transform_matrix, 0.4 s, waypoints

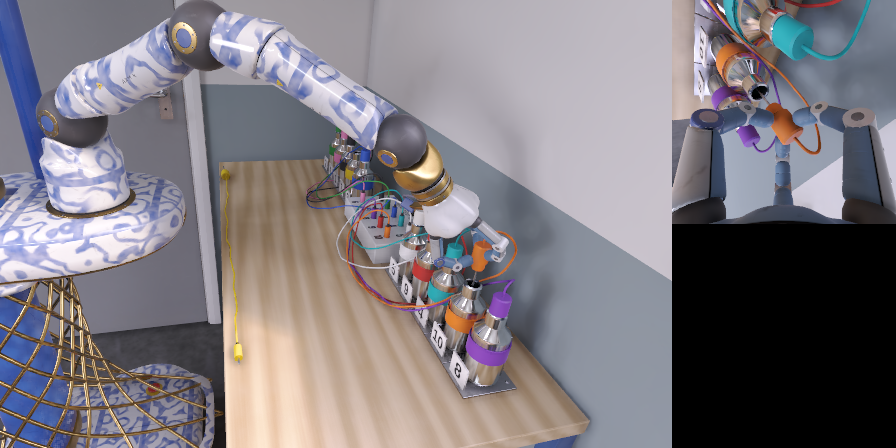R 720 -364 198, 65 -8 -76, 76 -7 65, 26, tips 0 -21 132, 18 9 132, -19 9 132. Base. Camera 319 -874 559, 25 85 -47, 97 -25 6
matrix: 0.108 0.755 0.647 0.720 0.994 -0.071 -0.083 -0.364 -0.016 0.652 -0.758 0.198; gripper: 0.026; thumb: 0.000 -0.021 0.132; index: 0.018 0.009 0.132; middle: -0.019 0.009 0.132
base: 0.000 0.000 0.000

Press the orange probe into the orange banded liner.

matrix: 0.109 0.753 0.649 0.719 0.994 -0.072 -0.083 -0.364 -0.016 0.654 -0.756 0.176; gripper: 0.010; thumb: 0.000 -0.015 0.128; index: 0.007 0.004 0.126; middle: -0.009 0.005 0.127
